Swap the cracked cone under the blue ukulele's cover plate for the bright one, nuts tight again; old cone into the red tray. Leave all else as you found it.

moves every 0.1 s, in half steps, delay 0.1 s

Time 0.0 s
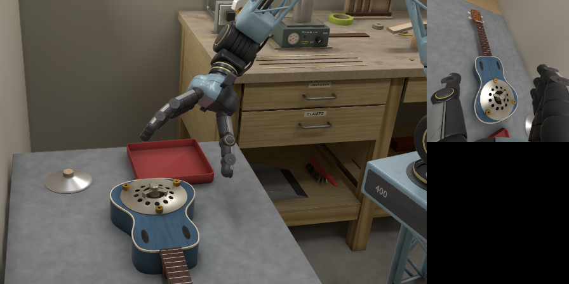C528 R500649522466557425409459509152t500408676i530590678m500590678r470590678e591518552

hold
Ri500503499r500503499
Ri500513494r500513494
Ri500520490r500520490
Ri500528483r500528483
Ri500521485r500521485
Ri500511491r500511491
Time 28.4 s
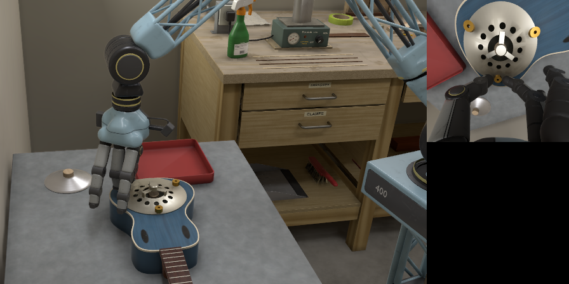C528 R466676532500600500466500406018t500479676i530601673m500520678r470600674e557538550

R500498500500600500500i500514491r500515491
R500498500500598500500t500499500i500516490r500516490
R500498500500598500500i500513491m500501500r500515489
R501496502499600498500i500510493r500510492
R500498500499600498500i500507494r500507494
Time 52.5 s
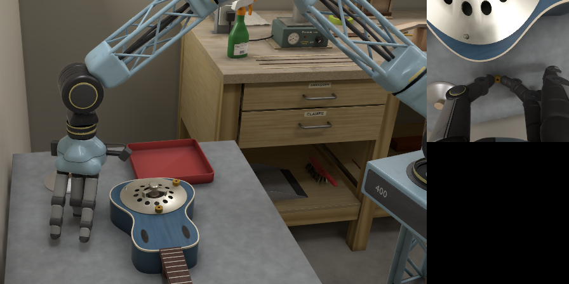C528 R444689523500600500489500401010t500481675i530605672m500515678r470601673e538557548

R500506500
hold
R500504500
R500504500
R500504500
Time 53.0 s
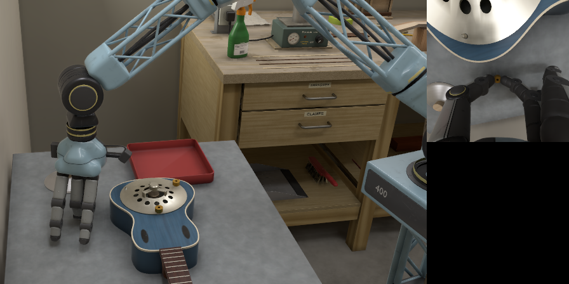C528 R444691523500600500489500401010t500481675i530605672m500515678r470601673e537557548

R500502500
R500504500
R500504500
R500504500
R500500500
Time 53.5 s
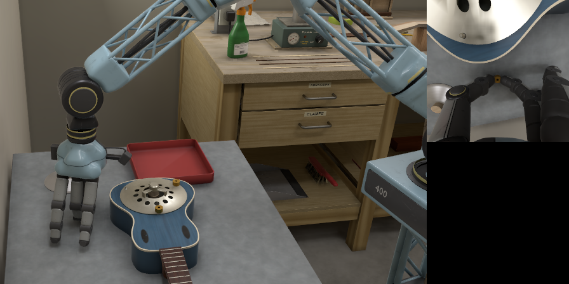C528 R444692523500600500489500401010t500481675i530605672m500515678r470601673e537558548

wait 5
Ri500506496m500493498
Rt500502499i500503498m500497499
R502500499t500499500i500500501m500499500
Rm500501500
Rt500499500
Rt500499500m500501500
Rt500498500i500502499m500502500r500502499
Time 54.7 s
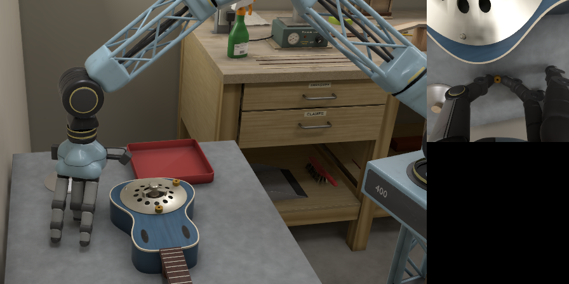C528 R444692523500600500489500401014t500480676i530605672m500517678r470601673e537558548

Rt500494500i500504498m500507500r500504498
Ri500511493r500514492
Ri500512491r500516489
Ri500507495r500513490
Ri500505496r500505496
Ri500505496r500506495
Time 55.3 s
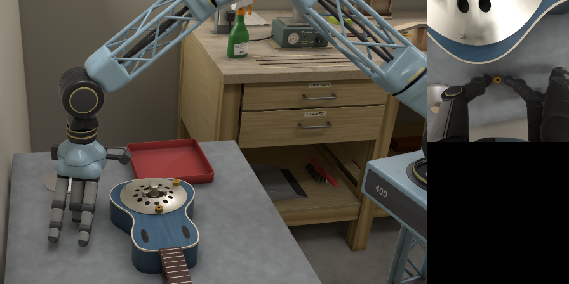C528 R444692523500600500489500401026t500474676i530615666m500523678r470615665e537558548

R500496500i500506494
R500490500i500507494r500505496
R500474500r500505496
R502456499500502500500r500505496
R514432496500516500500i500501499r500505495
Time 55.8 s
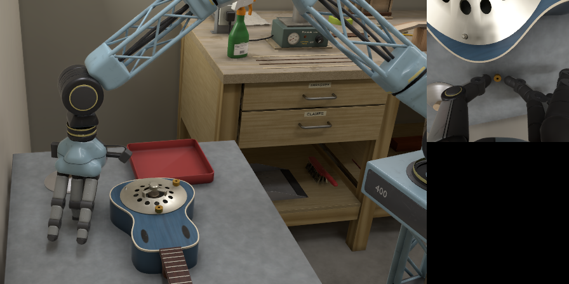C528 R444689523500600500489500401026t500474676i530624658m500524678r470619662e538557548

R529412492500534500500
R548412487500556500500r500504496
R566430483499576498500r500503497
R575454478499588498500i500502498r500503497
R577472478499594498500
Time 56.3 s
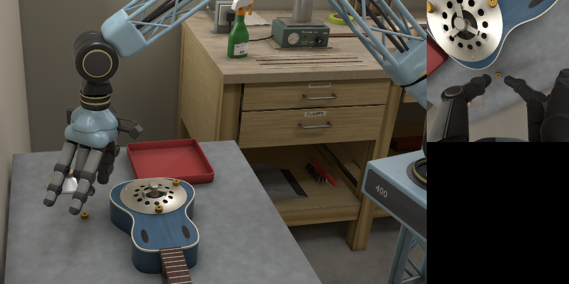C528 R453670521499600500453500412026t500474676i530623659m500524678r470620661e550541541

R579484477499594498500r500503497e553450457
R577496480499594498500r500503497e550456460
R577502480499594498500r500503497e547462457
R573508479498590499500r500503497e542466454
R569510480498584499500e537472459
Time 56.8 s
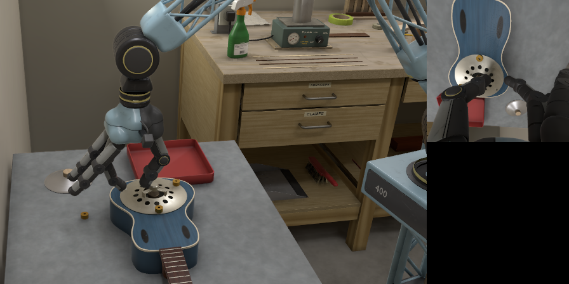C528 R473666515499600501403499477026t500474676i530623659m500524678r470617664e565527529

R552510486499564498500
R535508491499540498500
R517506494499520498500r500506495
hold
hold
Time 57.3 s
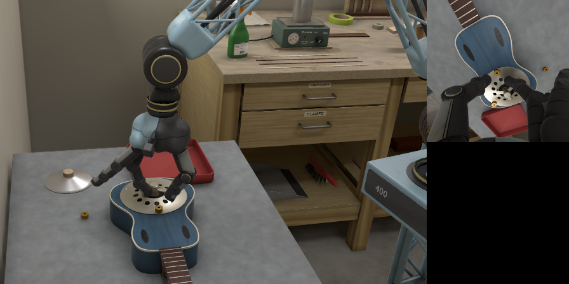C528 R485669512500600500404500526026t500474676i530623659m500524678r470616665e571522522

Rr500505496
Rr500505496
Rr500505496
Ri500502498m500499500r500504496
R500506500
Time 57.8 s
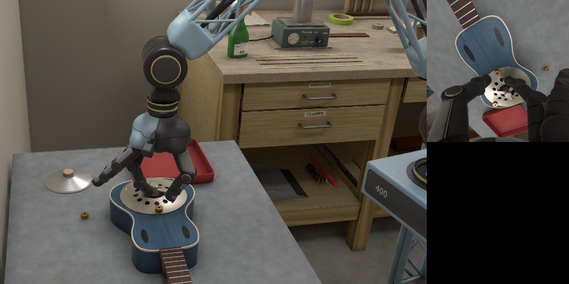C528 R485669512500600500404500527026t500474676i530623659m500524678r470622660e571522522

R500514500t500503499i500501499m500495498r500500499
R499522498t500502500i500502498m500498500r500501499
R499528498t500501500m500498500
R499526498t500503499i500501499m500495499r500497503
R500520500t500501500i500503497m500499500r500501500
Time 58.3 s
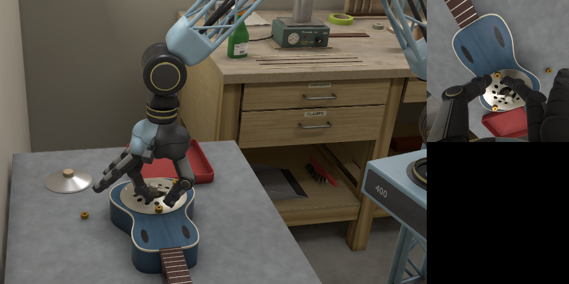C528 R485673511500600500404500526022t500475675i530621660m500521678r470624657e568524522

R500512500t500504500m500497500
Rt500503501i500504496m500497501
Rt500503501
Rt500504500m500497500
Rt500505500m500498500
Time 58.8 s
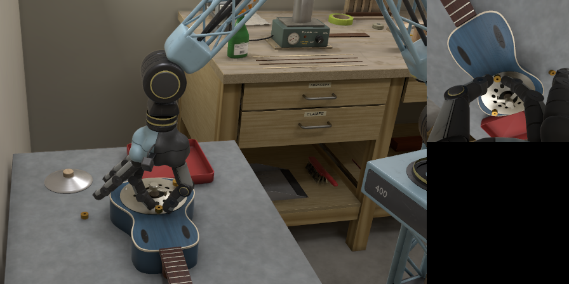C528 R485676511500600500404500526013t500479676i530620661m500516678r470625657e567525522

Rt500502499i500504497m500495498r500498502
Rt500503498i500499500m500492497r500494505
Ri500496503r500493506
Rt500504499i500492506m500493498r500493506
Ri500492506r500492506
R500500500500484500500i500492506r500492506
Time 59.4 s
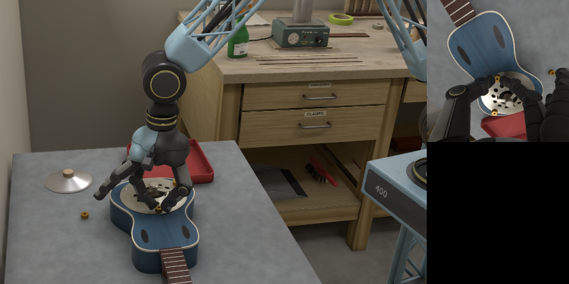C528 R485676511500600500404500526008t500482675i530617663m500513677r470618662e567525522

R500502500500460500500i500492505
R500502500500436500500i500493505r500494504
R500504500500416500500t500503499i500494503m500494498
R500504500501406502500i500495503
R500502500501402502500i500498501r500497502
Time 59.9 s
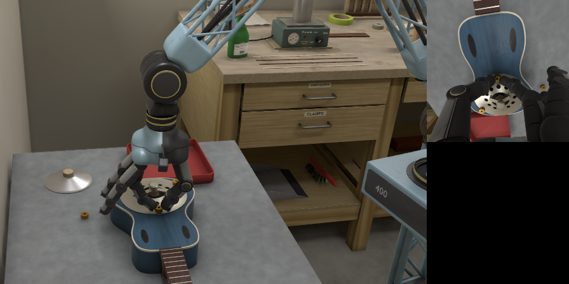C528 R485676511500600500401500485007t500483675i530606671m500513677r470608670e566525526

R502502499500402500500i500497502e496510547
R500504500500402500500
R501504502500404500500
R501502502501404502500
R501502502501402502500i500500499
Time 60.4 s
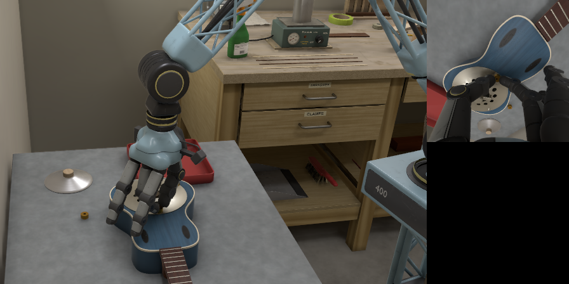C528 R485676511500600500448500415006t500483675i530601674m500513677r470606671e566527537

R501502502500402500500
R501504502500402500500e493520551
R501504502500404500500i500499500
R501502502501404502500
R501504502501402502500
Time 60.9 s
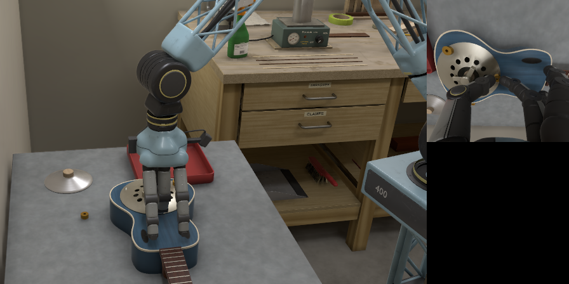C528 R485676511500600500532500405006t500483675i530601673m500513677r470606672e565531548

R501502502500402500500
R499502502500404500500e490530556
R499504502500412500500
R499504502501422502500m500494498
R498504501501448502500
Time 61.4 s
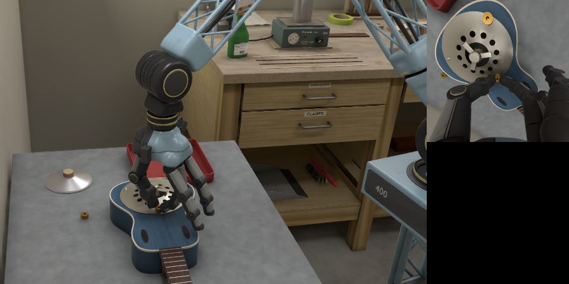C528 R485676511500600500592500461006t500483675i530599674m500513677r470606672e563537561

hold
R499504502500496500500
hold
R500500500
hold
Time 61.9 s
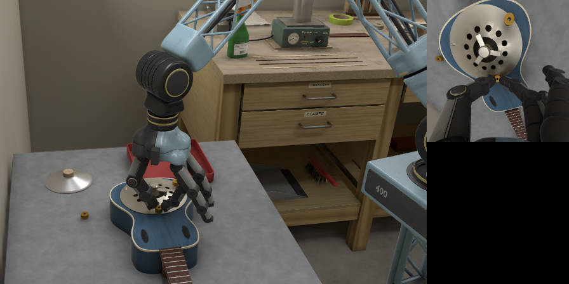C528 R485676511500600500599500484006t500484675i530599674m500513677r470606672e563539564

hold
hold
hold
R500500500
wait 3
Rm500497499
R498502501t500501500m500499500
R499504502t500499500m500501500
hold
Rt500498500m500501500
R498502501t500498500m500501500
Rt500494500m500504500
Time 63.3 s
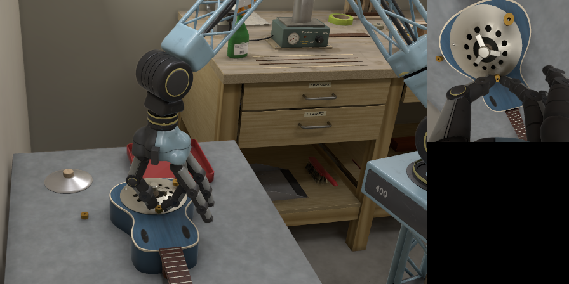C528 R485676511500600500599500483007t500483675i530599674m500513677r470606672e563539564

Rt500493500i500511494m500508500r500509494
Rt500495501i500515491m500509501r500512492
Rt500498501i500515490r500511492
Ri500512491m500502501r500508494
Ri500509494m500499500r500505496
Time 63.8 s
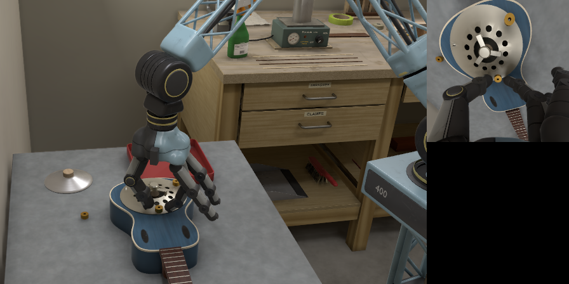C528 R485676511500600500599500483022t500477676i530614665m500522678r470616664e563539564

R500500500500508500500r500505496
R500500500500530500500i500505496r500505495
R500498500500556500500r500504496
R499496498500580500500r500504496
R499496498499594498500r500503497
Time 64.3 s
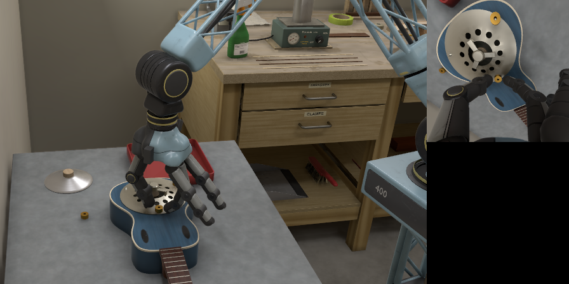C528 R485676511500600500590500457021t500477676i530623658m500521678r470620661e563537561

R499498498499598498500i500501499
R500498500500598500500e506478453
R500498500500598500500r500503497
R500500500500600500500r500503497
R500500500499600498500r500503497
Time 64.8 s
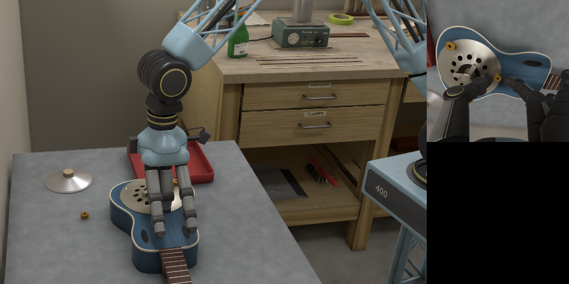C528 R485675511500600500523500403021t500477676i530625657m500521678r470618663e565531548

R500500500499598498500r500503497
R500502500500598500500
R500504500500598500500e502492460
R499502498500598500500
R501500502499598498500r500506495
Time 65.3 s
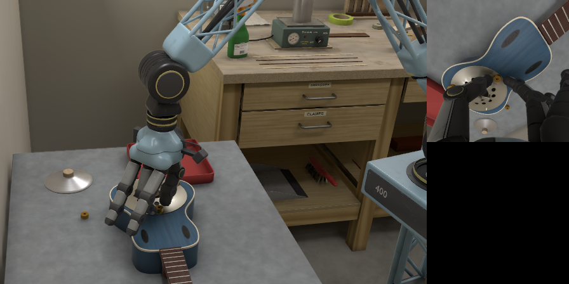C528 R485676511500600500439500421021t500477676i530625657m500521678r470616665e566527536

R500500500499598498500
R500500500500598500500
R500500500500600500500r500505496
R500500500500592500500r500505496
R500500500500570500500r500505496
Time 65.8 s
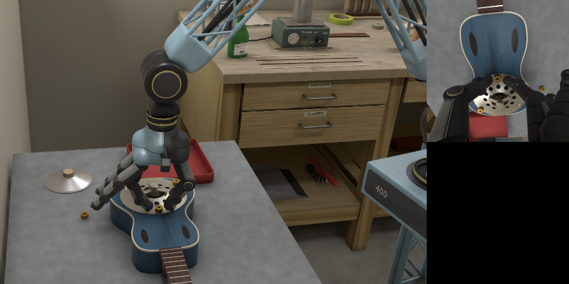C528 R485676511500600500400500499021t500477676i530625657m500521678r470620662e567525526

R500500500500544500500t500502500m500497500r500504496e499498488
R500500500500522500500t500505500m500495500
hold
Rt500505500m500495500
Rt500501499i500499501m500498499r500500501
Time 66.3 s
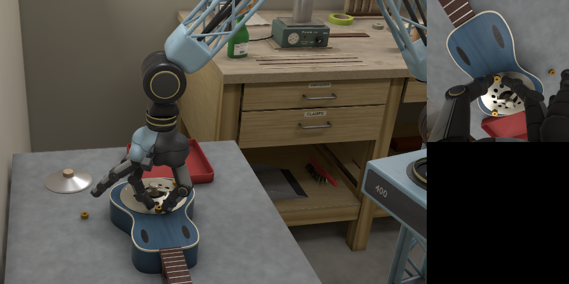C528 R485676511500600500404500527013t500480676i530625657m500517678r470624657e566525522

Rt500503498i500495504m500495497r500494505
Ri500493506r500493506
Rt500505498i500492506m500494498r500491508
Rt500505499i500492506m500496499r500496503
Ri500492506r500497502
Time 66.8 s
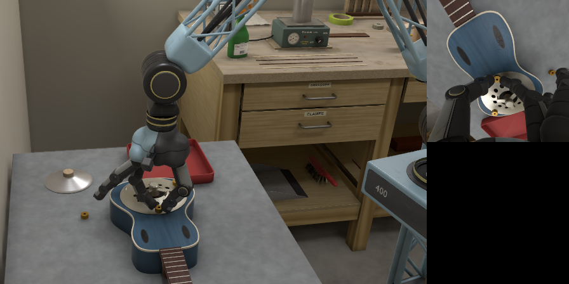C528 R485676511500600500404500527009t500481675i530617663m500513676r470614666e567525522

R500500500500490500500i500492505
R500502500500470500500i500492505r500496503
R500502500500446500500i500492505r500496503
R500502500500422500500r500497502
R500504500500408500500i500495503r500501499
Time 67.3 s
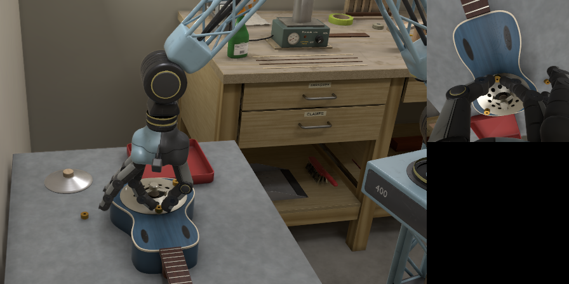C528 R485676511500600500400500500008t500482675i530605671m500513676r470610669e566525524

R500504500501404502500i500496503
R500502500501404502500r500499500
R500502500500402500500i500498501r500497502e496512547
R500502500500402500500r500495503
R501502502500402500500
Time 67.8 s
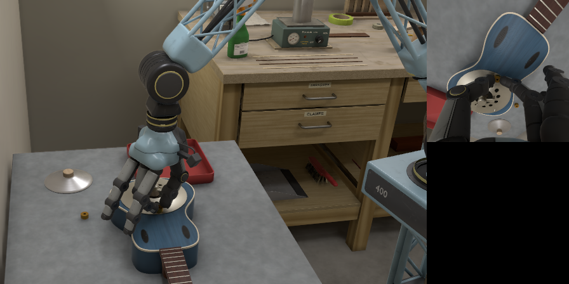C528 R485676511500600500435500424008t500482675i530600674m500514676r470608670e566527533

R500502500501402502500
R500504500501404502500r500497501
R500502500500404500500
R500502500500402500500r500497501e491520552
R500502500500402500500r500497502
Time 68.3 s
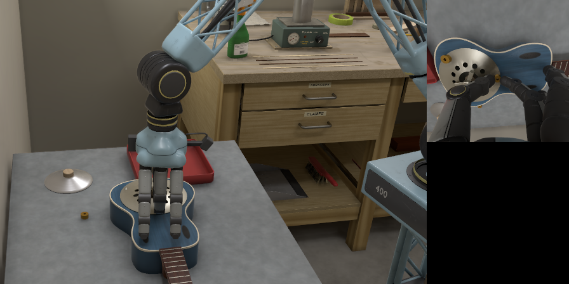C528 R485676511500600500516500401008t500482675i530600674m500514676r470603672e565530544

R501502502501402502500
R500502500501402502500
R500502500500404500500
R499502502500408500500e491530554
R500504500500418500500
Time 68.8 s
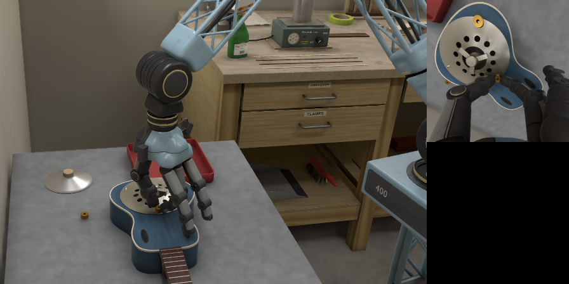C528 R485676511500600500586500449008t500483675i530600674m500514677r470600674e564535557

R501502502500436500500
R500502500500466500500m500495499
hold
hold
Rt500502499m500496499
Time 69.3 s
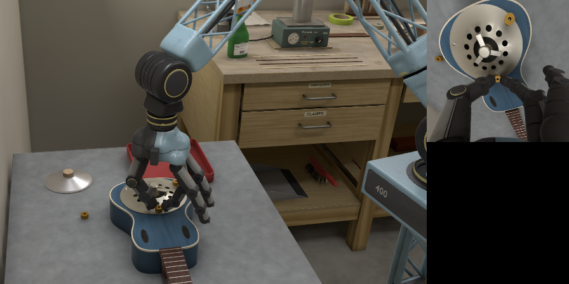C528 R485676511500600500599500484008t500483675i530600674m500514677r470600674e563539564

R500500500t500501500m500498500
Rt500499500m500501500
R500500500500504500500
R500500500500524500500t500499500
R500500500500548500500t500498500m500501500
R500498500500574500500t500497500m500503500
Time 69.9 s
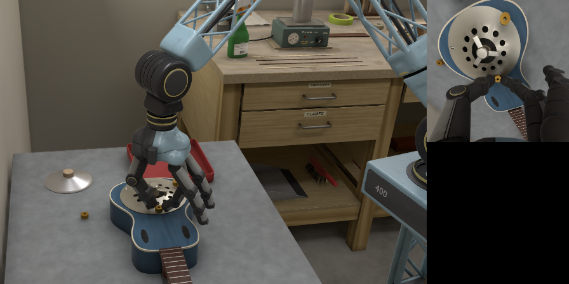C528 R485676511500600500596500472010t500482675i530600674m500515677r470600674e563538563

R500498500500590500500t500497500m500504500
R500498500500598500500e508476452
R499498498500600500500t500498500i500508496r500508495
R500498500499600498500t500498500i500515491r500516490
R499498498499598498500i500517489m500501501r500516489
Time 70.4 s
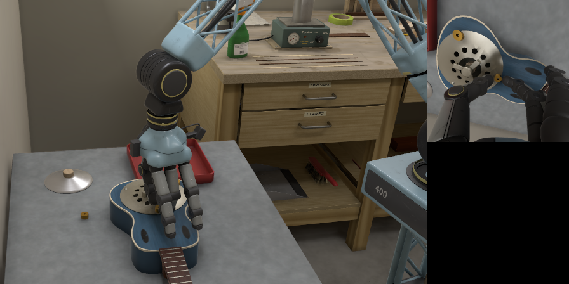C528 R485675511500600500545500411017t500479675i530604672m500519677r470604672e565532552

R498500501500598500500i500515489r500515489
R500500500500598500500i500510492m500501501r500510492
R500502500500600500500i500506495r500507494
R500504500499600498500i500504497r500504497e501490463
R500502500499598498500
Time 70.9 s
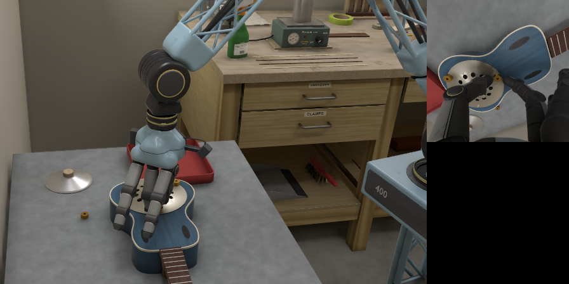C528 R485676511500600500458500409020t500477675i530623659m500521678r470623658e566528539

R500500500500598500500
R500500500500598500500
R500502500500598500500i500501499
R499500502499598498500
R500500500499596498500
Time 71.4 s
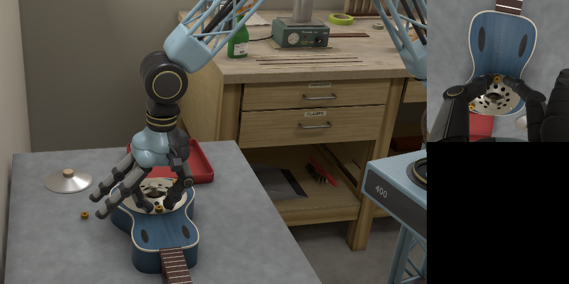C528 R485676511500600500403500476020t500477675i530623658m500521678r470625657e566526528

R499500498500578500500i500502498e502496475
R500500500500554500500t500501501m500498500
R501500502500526500500t500504501m500495500
R500500500500508500500t500504500i500502498m500495500
Rt500505500m500495500
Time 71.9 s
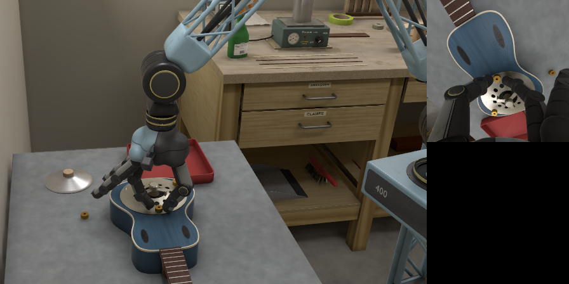C528 R485676512500600500404500527015t500479676i530623659m500518678r470625657e566525522

Rt500503499i500501499m500497499r500499501
R500500500t500504498i500497502m500494497r500495504
Ri500494505r500492507
Rt500506498i500494505m500493498r500492506
R500500500500496500500i500496503r500492506
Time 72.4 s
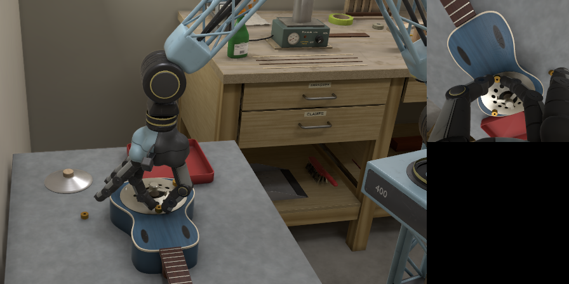C528 R485676511500600500404500526010t500481676i530615665m500514677r470619662e566525522

R500500500500478500500i500497502r500493505
R500502500500454500500r500492505
R500502500502428501500i500497502r500492505
R500502500501412502500i500496502r500493504
R500502500500404500500i500496502r500494503
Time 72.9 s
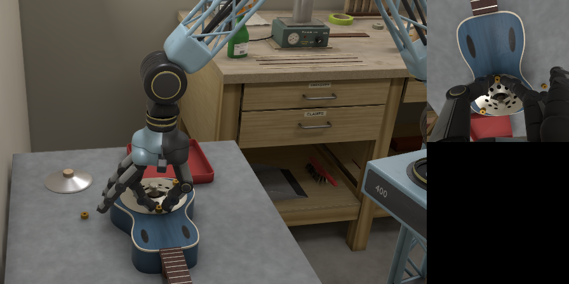C528 R485676511500600500401500488009t500481676i530611668m500514678r470607670e566525525

R500502500500402500500i500496502r500495503
R500502500500402500500i500495503r500496502e495510545
R500502500501404502500i500494503
R501502502500404500500
R500502500500402500500
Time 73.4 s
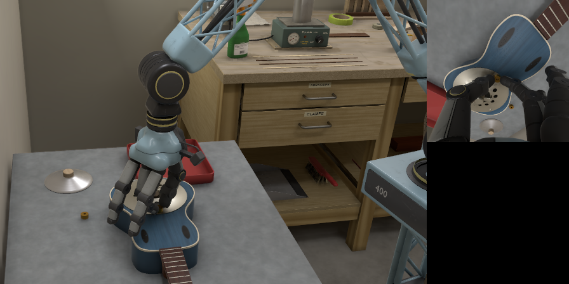C528 R485676511500600500445500417009t500481676i530602673m500514678r470600674e566527535

R500502500500402500500
R501502502501404502500e494516549
R501502502501404502500
R499502502500402500500
R500502500500402500500
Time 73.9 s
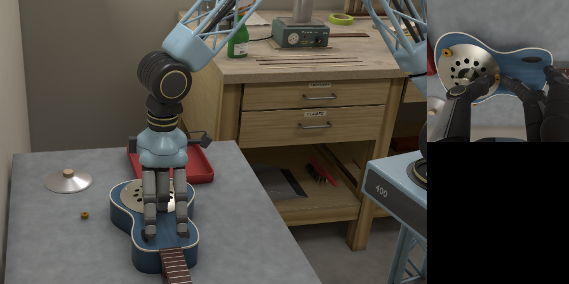C528 R485676511500600500528500404009t500482676i530601673m500515678r470600674e565530547

R500502500500402500500
R500502500501404502500
R498502501501406502500
R501502502500414500500e492530550
R499502502500428500500
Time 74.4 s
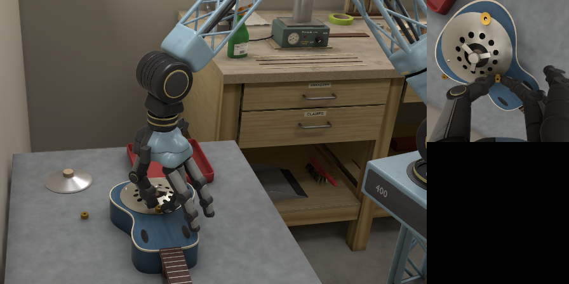C528 R485676511500600500591500459009t500482676i530601673m500515678r470600674e563536558

R498502501500458500500
hold
R500502500500498500500
hold
hold
Rt500502499i500499500m500494498
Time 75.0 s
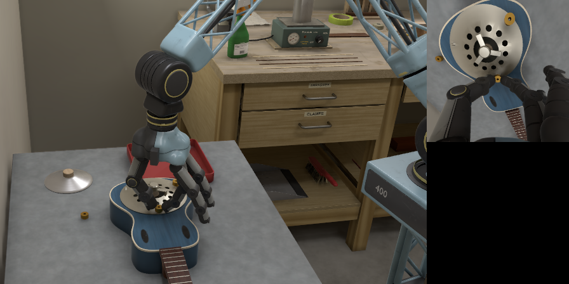C528 R485676511500600500599500484009t500483675i530601673m500515678r470600674e563539564

R500500500t500501500m500498500
Rt500499500i500501500m500501500
R500500500500504500500i500501500
R500500500500524500500t500499500m500501500
R500500500500548500500t500499500m500501500
R500498500500574500500t500496500m500503500
R500498500500590500500t500495500m500504500
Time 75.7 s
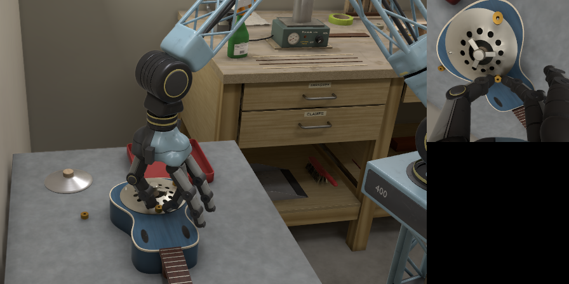C528 R485676511500600500592500461013t500481676i530601673m500517679r470600674e563538562

R500498500499598498500t500496500e507476455
R499498498499600498500t500499500i500508496r500508496
R500498500500600500500i500515491r500515491
R499498498500598500500t500499500i500516489r500517489
R500500500500598500500i500512491r500514489
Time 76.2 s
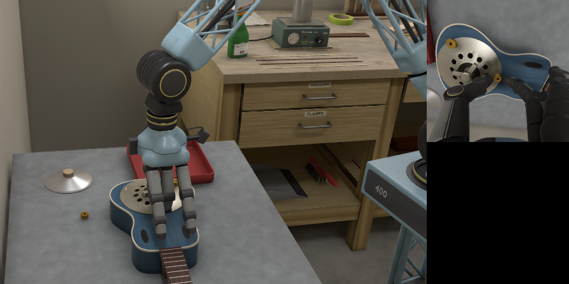C528 R485675511500600500528500404020t500477676i530612667m500521679r470610668e565531549

R498502501499598498500i500509492r500510492e502488460
R500502500499598498500i500507495r500507494
R500502500500598500500
R500502500500600500500
R500500500500600500500i500501499
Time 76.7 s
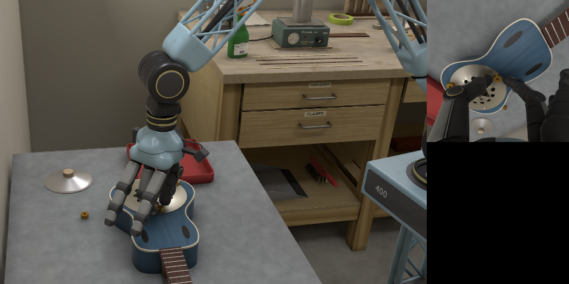C528 R485676511500600500443500418021t500476676i530624658m500521679r470624658e566528537

R500500500499598498500
R500500500499598498500e501494465
R500500500500598500500
R501500502500594500500
R500500500500576500500
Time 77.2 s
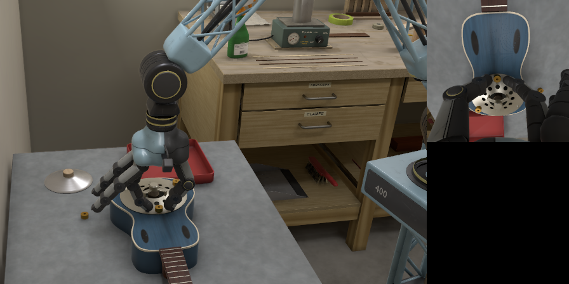C528 R485676511500600500400500493021t500476676i530624657m500521679r470624657e566526527

R500500500500554500500t500502500m500497499
R500500500500528500500t500505500m500494499
Rm500494500
Rt500505500
Rt500502499i500500501m500498499
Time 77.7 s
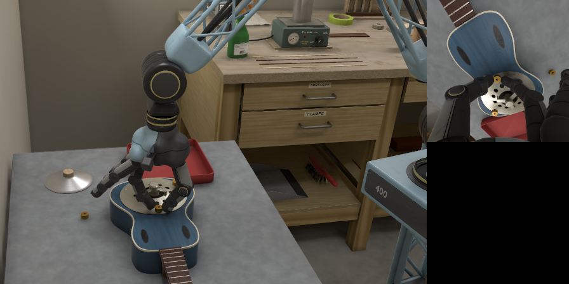C528 R485676511500600500404500527012t500480676i530624657m500516678r470624657e567525522

Rt500504498i500495504m500494497r500495504
Ri500493506r500493506
Rt500505499i500492506m500494498r500492506
R500500500500496500500i500492506r500492506
R500500500500478500500i500492506r500492506
R500502500500454500500i500492505r500492505
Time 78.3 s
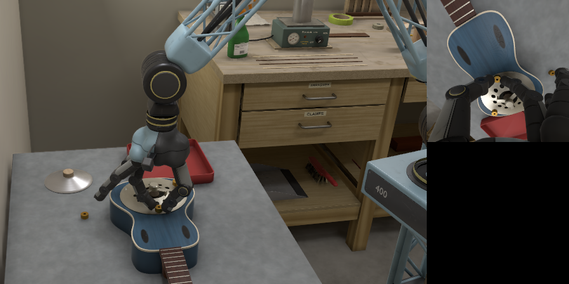C528 R485676511500600500403500525010t500481676i530616664m500515677r470616664e567525522

R500502500500428500500i500492505r500492505
R500502500500412500500i500492505r500492505e496506540
R500502500501404502500
R500502500501404502500i500494504r500494503
R500502500501404502500
